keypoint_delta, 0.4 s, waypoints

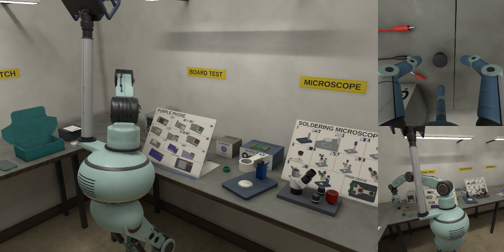R -444 621 1925, 1 100 0, -29 0 96, 86, tips 0 -51 146, 45 26 146, -44 26 147. Base. Camera 686, 0 31 95, 100 1 0

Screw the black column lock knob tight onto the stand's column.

R500500500499501504502501496t500506500i495497500m505497500 B500499500
